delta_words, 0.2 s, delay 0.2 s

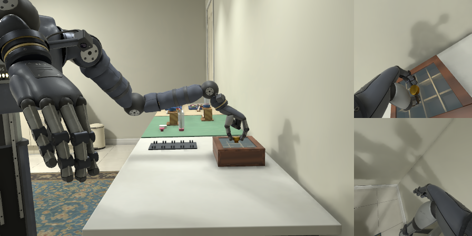R -153 111 389, 0 100 0, 71 0 -70, 96, tips 15 -12 123, 21 106 124, 4 106 125, -13 107 122, -28 104 102. L 233 265 1180, 0 100 -1, -100 0 -9, 26, tips 15 -26 124, 24 -67 125, 6 -67 125, -10 -42 56, -22 -42 51. Base. Camera 354, 0 15 99, 100 3 0

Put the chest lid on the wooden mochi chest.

R right 0 L up 5 open 18t500510500i499489500m500490500r500501506l500502505 B500500500
